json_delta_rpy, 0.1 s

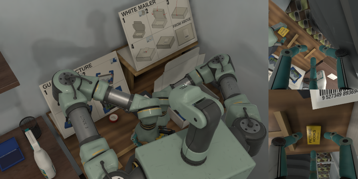R 406 -120 907, 0 0 -100, -39 -92 0, 70, tips 0 -43 147, 37 21 147, -37 22 147. L 257 18 1089, 0 0 -100, -100 8 0, 39, tips 0 27 146, 24 -14 147, -24 -14 147. Base. Camera -243 284 2056, 61 -26 -75, -40 -92 0

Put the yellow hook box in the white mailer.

{"right": {"position": {"x": 0.0, "y": 0.0, "z": -6.4}}}
